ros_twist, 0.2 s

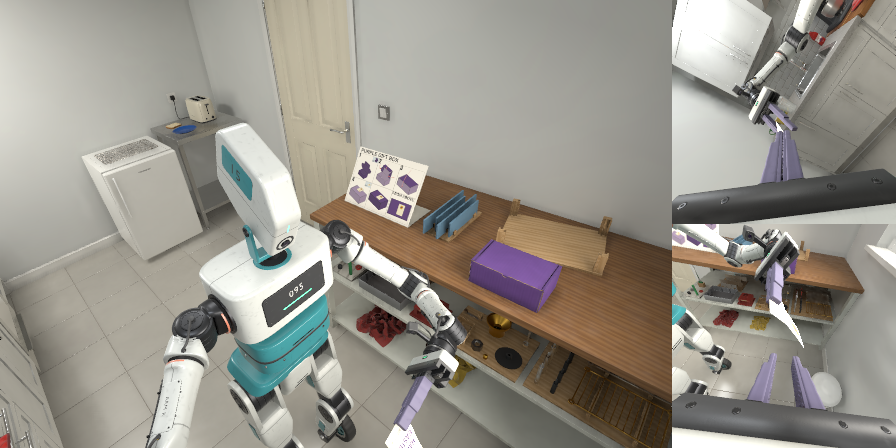R 557 -171 204, 0 74 -67, 100 1 0, 27. L 519 -51 245, 14 -99 -11, -61 0 -79, 0. Base. Camera 756 -399 1034, -61 57 -56, 72 69 -9

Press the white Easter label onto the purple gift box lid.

right_twist: {linear: {x: 0.000, y: 0.000, z: 0.000}, angular: {x: 0.00, y: 0.00, z: 0.00}}
right_gripper: {position: 0.027}
left_twist: {linear: {x: 0.000, y: 0.000, z: 0.000}, angular: {x: 0.00, y: 0.00, z: 0.00}}
left_gripper: {position: 0.000}
cmd_vel: {linear: {x: 0.308, y: 0.018}, angular: {z: 0.51}}
